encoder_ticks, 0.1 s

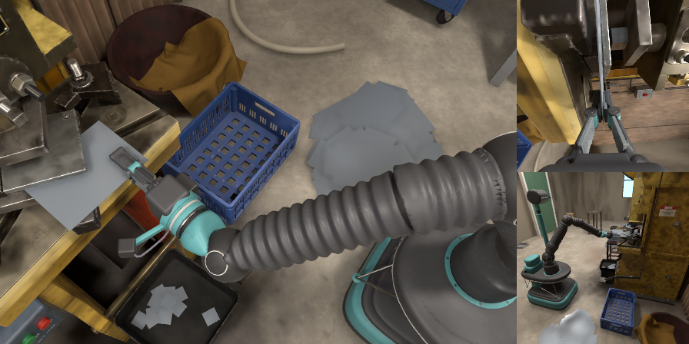R joints -42 30 94 61 -58 45, 722 372 745, 100 -9 4, -4 -2 100, 1. Torso joints 122. Camera 375 524 1332, 24 -40 -89, -81 -58 4
1565,2391,3121,2742,1391,2563,1,122

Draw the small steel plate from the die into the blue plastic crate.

1551,2394,3116,2765,1371,2548,0,122
